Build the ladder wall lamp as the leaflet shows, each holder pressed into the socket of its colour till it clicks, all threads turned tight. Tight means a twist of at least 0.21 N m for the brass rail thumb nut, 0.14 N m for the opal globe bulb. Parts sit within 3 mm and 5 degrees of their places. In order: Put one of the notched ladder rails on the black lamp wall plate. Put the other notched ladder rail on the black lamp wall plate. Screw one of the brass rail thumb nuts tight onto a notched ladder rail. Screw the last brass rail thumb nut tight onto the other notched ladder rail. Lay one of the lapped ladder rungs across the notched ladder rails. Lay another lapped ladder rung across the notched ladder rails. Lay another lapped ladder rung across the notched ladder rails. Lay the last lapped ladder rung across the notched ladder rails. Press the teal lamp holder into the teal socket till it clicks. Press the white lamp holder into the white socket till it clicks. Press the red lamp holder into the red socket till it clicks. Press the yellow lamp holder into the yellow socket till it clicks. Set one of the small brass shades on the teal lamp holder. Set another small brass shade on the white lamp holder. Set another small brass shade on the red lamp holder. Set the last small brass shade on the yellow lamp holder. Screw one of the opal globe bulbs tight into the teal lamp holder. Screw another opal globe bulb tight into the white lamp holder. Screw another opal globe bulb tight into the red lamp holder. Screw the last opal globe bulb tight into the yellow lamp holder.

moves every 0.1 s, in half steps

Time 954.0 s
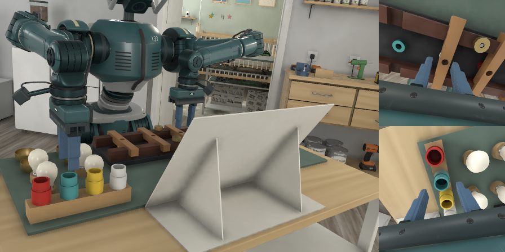C517 R445579420500600499443501582054e401520481 L506587532500600500422500437036e559519584

L588462514500454500500e532480569
L603484514502446501506
L607498515502442501500
L607506515501442498500
L607510515501444498500
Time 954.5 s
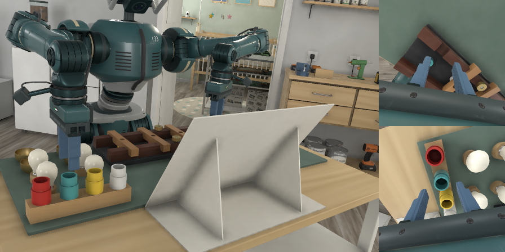C517 R446579420500600499443501582054e401520481 L532583536499600500461500408042e567518602

L609510516501444498500
L607510515498444499500e511504547
L606510514498444499500e508504540
L607508515500444500500
L606512517500444500500
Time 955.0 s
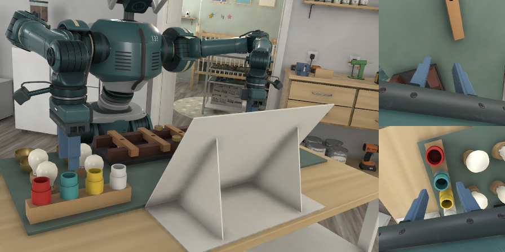C517 R446579420500600499443501582054e401519481 L562585540499600500514500401042e570521614

L604516516501444498500
L600528515501448498500
L587544513501454498500
L563552508500466497500
L530550502498484499500
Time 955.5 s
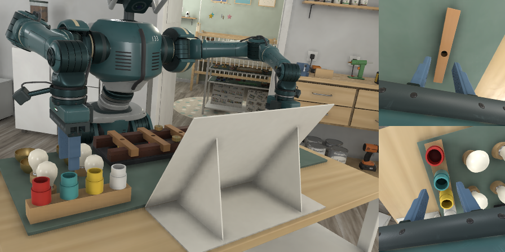C517 R446579420500600499443501582054e401519481 L586595544500600501556501417042e571527616

L508536499
L500516500
hold
hold
hold
hold
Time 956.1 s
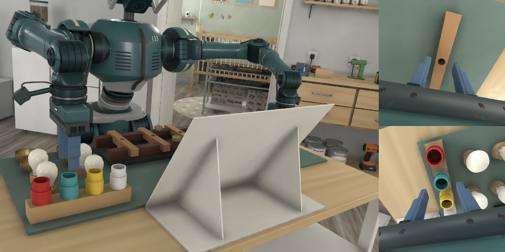C517 R446579420500600499443501582054e401519481 L587599544500600500557500418042e572529616

L498516499
L498532499
L498536499e500506490
L500530500
L500516500
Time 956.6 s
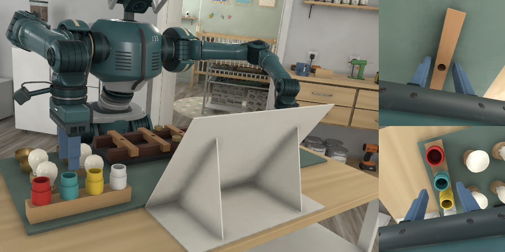C517 R446579420500600499443501582054e401519481 L587606544500600500557500418042e572530614

hold
hold
L500500500500500500460
L500500500500500500460
L500500500500500500463
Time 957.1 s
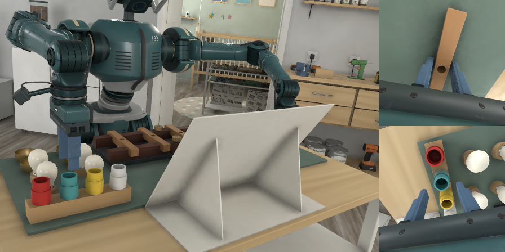C517 R446579420500600499443501582054e401519481 L587607544500600500557500418028e572530614

hold
hold
hold
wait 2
L493474500500504500500
L482448502500512500500
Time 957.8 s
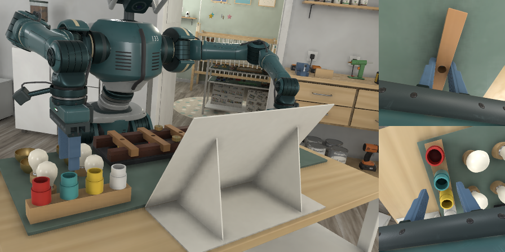C517 R446579420500600499443500582054e401519481 L586603544500600500555500417024e572530615

L462436502500528500500
L442442503500542500500
L432456503502548501500
L430472504502550501500
L429480503500552500500
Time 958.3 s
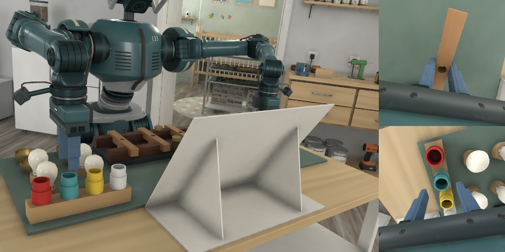C517 R446579420500600499443500582054e401519481 L569591545500600500517500401024e571525619

L429486503500550500500
L429490503502548501500e497488493
L427492502502550501500e497486490
L427492502499550502500
L430492502499550502500
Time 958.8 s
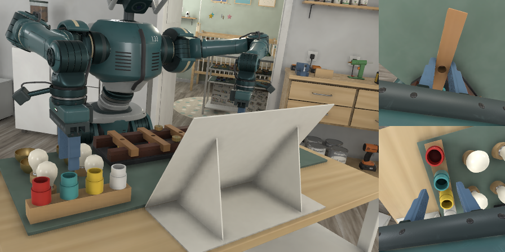C517 R446579420500600499443500582054e401520481 L550588545500600500470500405024e571522617

L430492502500550500500
L429492503502550501500
L429494503502550501500
L430498502500550500500
L430506502500548500500e493492465
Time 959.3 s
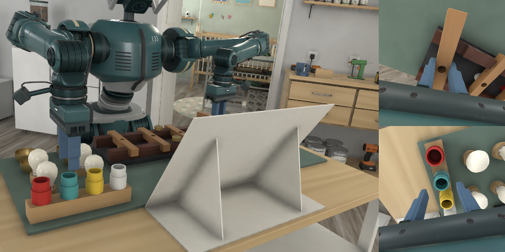C517 R446579420500600499443501582054e401520481 L531587546500600500430500429024e570521610

L437514502499544502500e491496464
L459526503499528502500e494506474
L484534501500512500500
L497524500
hold
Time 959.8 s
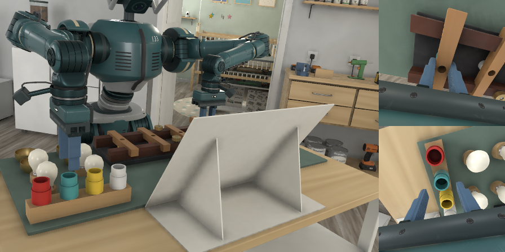C517 R446579420500600499443500582054e401520481 L523593546500600500418500443024e569522604

hold
hold
L500502500
L500506500
L500510500
L500512500
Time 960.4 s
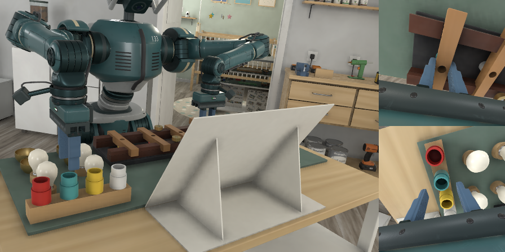C517 R446579420500600499443501582054e401520481 L523595546500600500418500443024e569523604

L500514500
L500516500
L501516498
L501514498
L500508500
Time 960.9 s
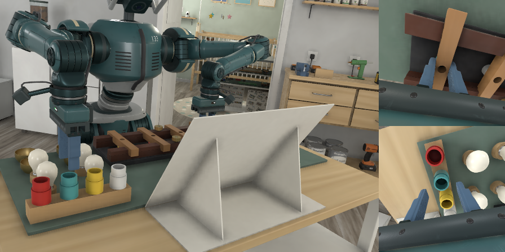C517 R446579420500600499443501582054e401520481 L523599547500600501418500443024e569525603

hold
hold
R500484500 L500500500502500501512
R500472500 L500496500
R501496498 L502474501
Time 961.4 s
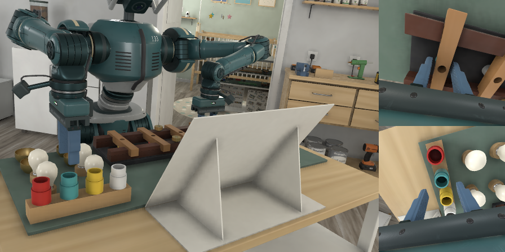C517 R446576420500600499443501582054e401518481 L523598547499600501418500443036e569525603

R500532500 L503446502
R500542500 L515422510500496500500
R500530500 L530408524500494500500e503460554
R500514500 L547412538500490500500
L561424549500488500520
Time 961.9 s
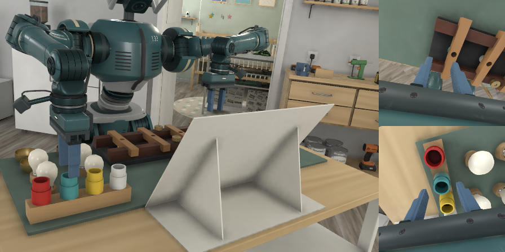C517 R446583420500600499443500582054e401521480 L531576552500600500422500438036e569517615

L571442556500486500500
L580452560500482500500
L583460562502482501500
R500500500 L585466563503482500500e491516582
L587470564501482498500
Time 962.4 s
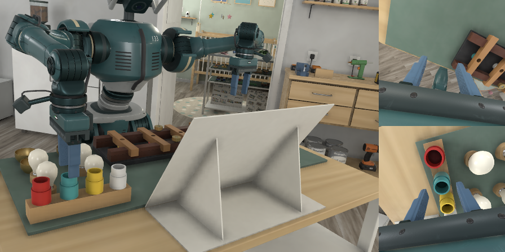C517 R446583420500600499443500582054e401521480 L553564569499600500432499426056e569520639

L587474564501482498500
L587482564501482498500
L579492559501482498500
L553514540501488498500
L526530519
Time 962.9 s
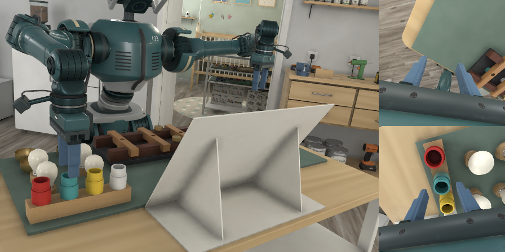C517 R446583420500600499443501582054e401521480 L571563583499600500443499418056e565528654

L509526504
hold
hold
hold
R500518500
R500536500
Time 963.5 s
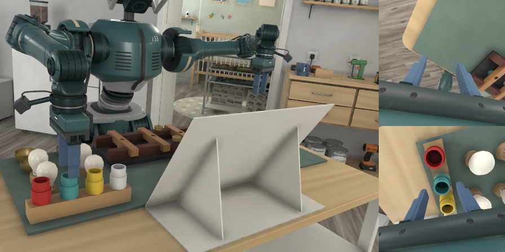C517 R446584420500600499443501582054e401522480 L572565583500600500443500418056e565529655

R500548500
R500550500e505518496
R500544500e508514496
R502532501
R500518500
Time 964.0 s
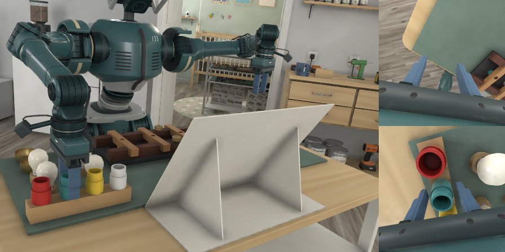C517 R446596420500600499443500582054e402526480 L572565583500600500443500418056e565529655

hold
hold
R500498500500500500460
R500498500500500500460
R500500500500500500460
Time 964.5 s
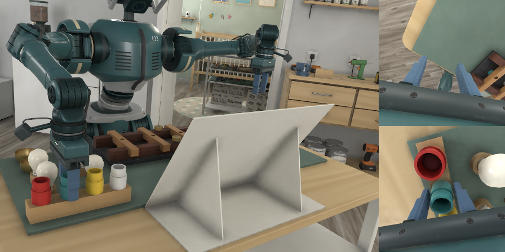C517 R446597420500600499443501582041e402527479 L572565583500600500443500418056e565529655

R500500500500500500460
hold
hold
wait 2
R500476500
R502448501
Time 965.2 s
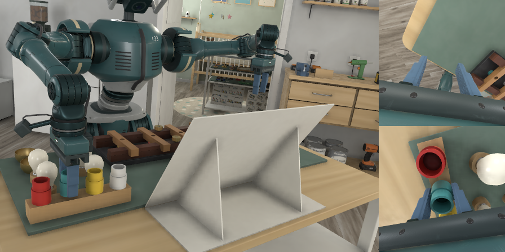C517 R446593420500600499443500582037e401526480 L572565583500600500443500418056e565529655

R504422505
R506410512
R520410531
R533424553
R544444573
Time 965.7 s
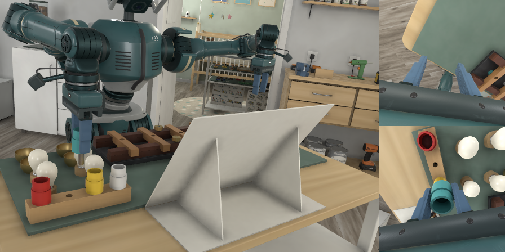C517 R451572428500600499443501582037e398515482 L572565583500600500443500418056e565529655

R550468582e489464512
R555486588e497470510
R557496592e504478508
R557502592e508482506
R555504591e517482504
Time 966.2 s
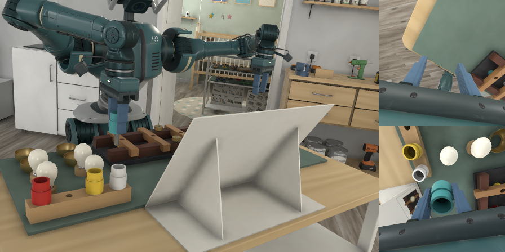C517 R466569453500600499443501582037e397507485 L572565583500600500443500418056e565529655

R555506591e527484504
R557506589e533486506
R557504589e537486507
R557504592e543484509
R555504591e549484510
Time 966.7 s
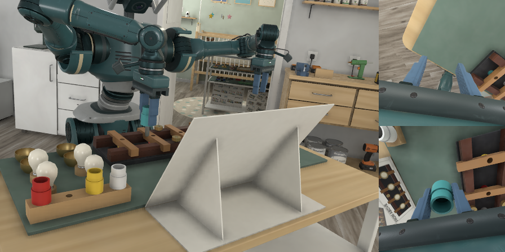C517 R481571478500600499443501582037e406503487 L572565583500600500443500418056e565529655

R555506588e552486513
R557506589e557488516
R557504589e560488519
R555504591e563488523
R554504590
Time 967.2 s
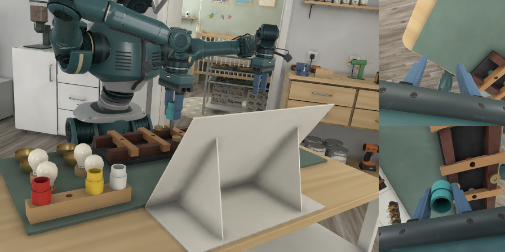C517 R497572503500600499443501582037e422499491 L572565583500600500443500418056e565529655

R555504588
R557506589
R557506592
R555506591
R557506589e570500553
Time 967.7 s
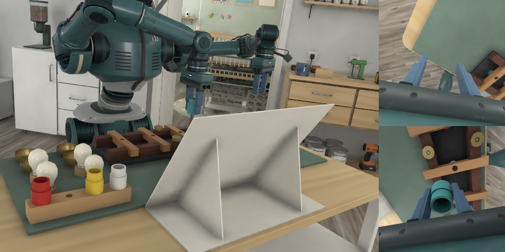C517 R512574527500600500443500582037e441499501 L572565583500600500443500418056e565529655

R557510589e568502556
R554518586
R547526575
R531536549
R513536519
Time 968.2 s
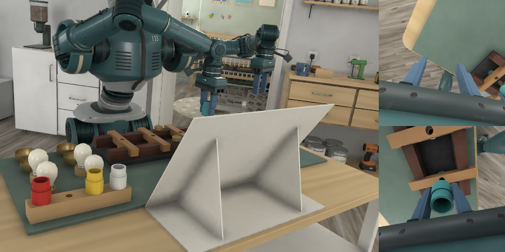C517 R523581546500600500443501582037e458503515 L572565583500600500443500418056e565529655

R502524504
hold
hold
hold
R500502497
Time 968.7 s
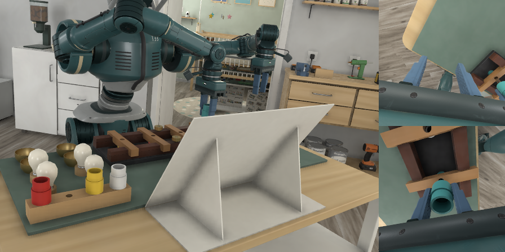C517 R523583546501600500443501582037e459504515 L572565583500600500443500418056e565529655

R500504497500498500500
R500508497
R500512500
R500518500
R500522500
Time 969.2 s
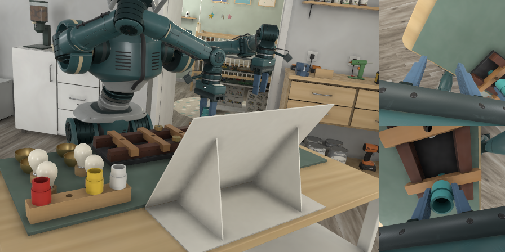C517 R523586546501600500442501582037e459506514 L572565583500600500443500418056e565529655

R500522500
R500522500
R500526500
R500526500
R500532497
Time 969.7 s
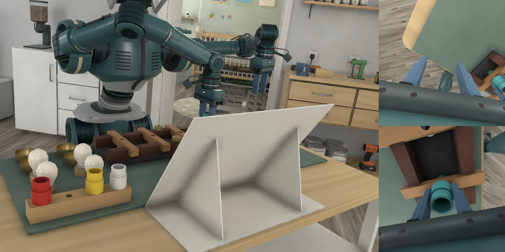C517 R523591546501600500442501582037e460508514 L572565583500600500443500418056e565529655

R500534497
R500526497
R498516499
R500506497
R498498499
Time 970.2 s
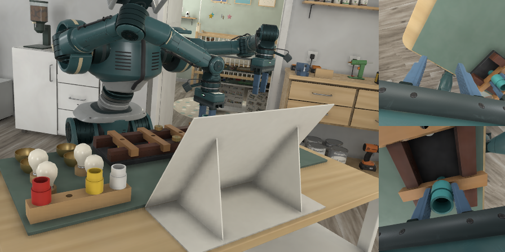C517 R524592546501600500442501582037e461509514 L572565583500600500443500418056e565529655

R498496499
hold
hold
hold
R500496497499500502513
hold
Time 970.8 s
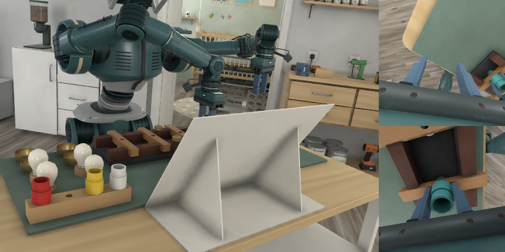C517 R524592546501600500442501582042e461509514 L572565583500600500443500418056e565529655

hold
hold
R502496501
R500476503
R499452502
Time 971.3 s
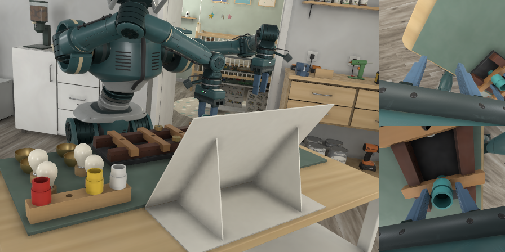C517 R524588546500600499442501582050e460508514 L572565583500600500443500418056e565529655

R498432496e480462503
R495422487
R479432460
R464452430
R457472413
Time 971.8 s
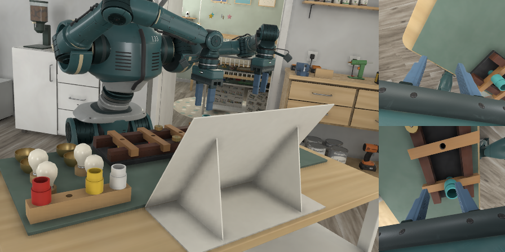C517 R518572535501600499442501582050e451499510 L572565583500600500443500418056e565529655

R455488409500500500504
R453496407
R453500407
R454500406e442504461
R455500409e443504467
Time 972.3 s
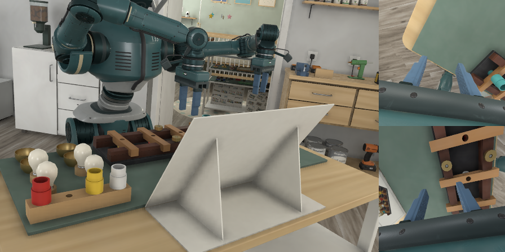C517 R505571509501600499442501582054e434499497 L572565583500600500443500418056e565529655

R455500409e445506470
R453502405
R454502406
R453502407
R453502407
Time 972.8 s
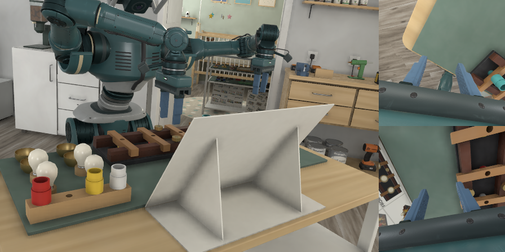C517 R493571484501600499442501582054e419503489 L572565583500600500443500418056e565529655

R454500406
R455500409e467512488
R453502407e471512489
R454502406e475516490
R454504406e483520490
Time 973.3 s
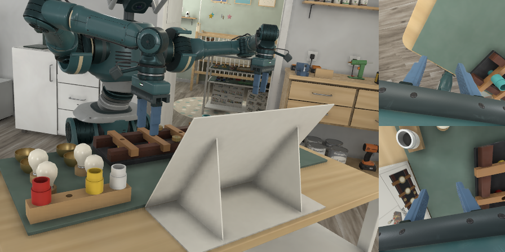C517 R480571458500600499442501582054e410507485 L572565583500600500443500418056e565529655

R454508406e487522491
R455514409e494524491
R458528418
R466542431
R480546459
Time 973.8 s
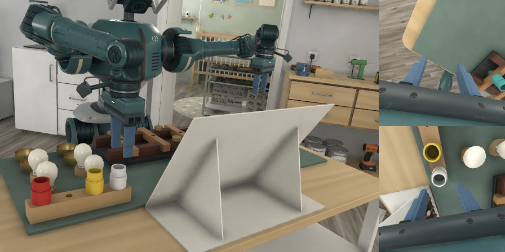C517 R469579437500600499442500582054e409515482 L572565583500600500443500418056e565529655

R493542485
R500524497
hold
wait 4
R502500501
hold
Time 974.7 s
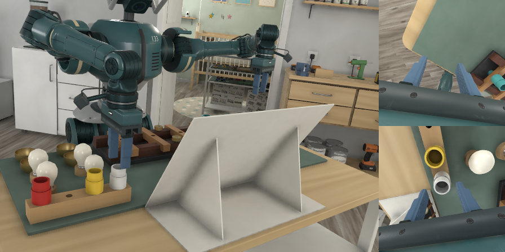C517 R469583436500600499442501582054e409518482 L572565583500600500443500418056e565529655

hold
hold
R500516500
R500534500
R500548500
R500552500
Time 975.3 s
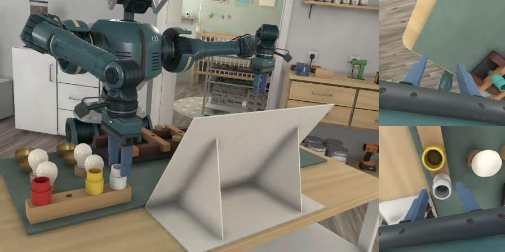C517 R469589436500600499442501582054e410521481 L572565583500600500443500418056e565529655

R498544499
R498532499
R500516500
R500506500
hold
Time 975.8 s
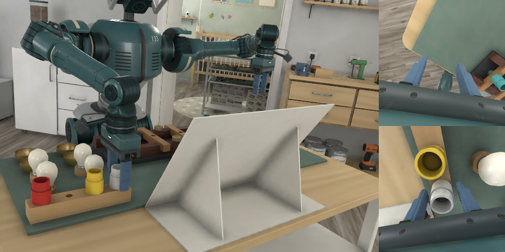C517 R469597436500600499442501582054e410524480 L572565583500600500443500418056e565529655

R500500500502500501460
R500500500502500501460
R502500501500500500460
R500500500498500499460
R500500500500500500490
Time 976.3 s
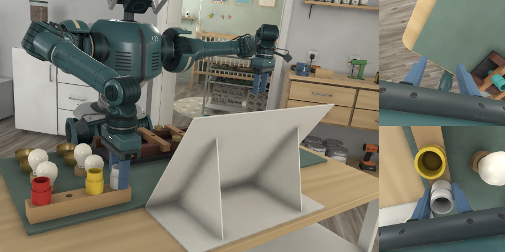C517 R469597436500600499442501582037e410524480 L572565583500600500443500418056e565529655

R500500500500500500490
R500500500500500500490
hold
hold
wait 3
R500476500
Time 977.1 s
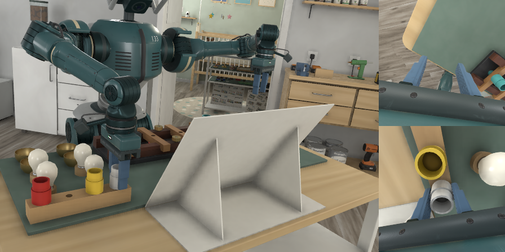C517 R469597436500600499442500582037e410524480 L572565583500600500443500418056e565529655

R502448501
R504422508
R506412519e493452510
R514416542e489450512
R524430566e488452513
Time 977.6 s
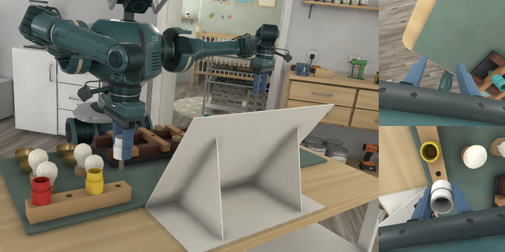C517 R470578441500600499442501582037e408514482 L572565583500600500443500418056e565529655

R530454583e489462512
R531472594e492468511
R534490598e500474510
R535500599e509478509
R535504599e516482509
